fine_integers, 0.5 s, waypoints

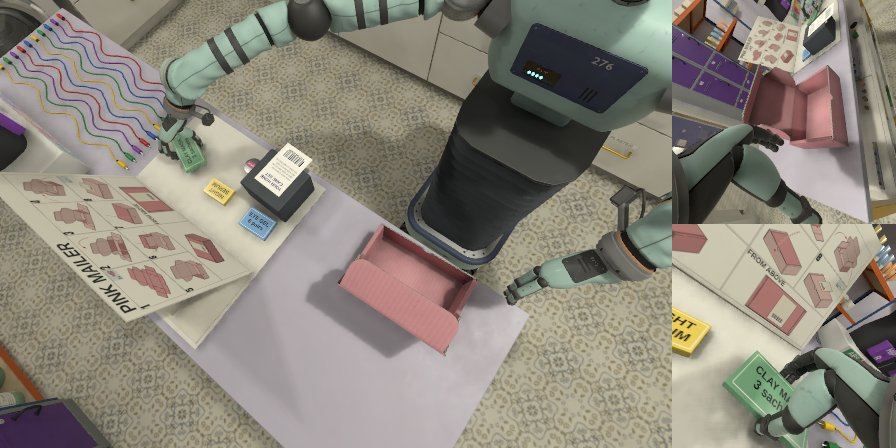R 606 -650 886, 1 0 -100, 92 -40 1, 54, tips 13 4 105, 18 70 105, 4 70 105. L 470 149 1035, 12 16 -98, -76 65 2, 81, tips 13 11 103, 18 -89 104, 3 -90 105. Base. Camera 698 -23 1591, -21 -26 -94, -61 79 -9
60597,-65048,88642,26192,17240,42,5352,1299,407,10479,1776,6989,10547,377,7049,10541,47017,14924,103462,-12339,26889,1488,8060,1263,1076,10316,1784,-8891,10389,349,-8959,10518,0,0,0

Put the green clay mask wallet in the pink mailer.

60627,-65006,91167,26186,17238,51,3876,1297,1332,10481,1765,6443,10534,376,6681,10505,46973,14940,103485,-12338,26884,1477,8060,1327,989,10321,1783,-8979,10396,272,-8885,10555,6,4,4
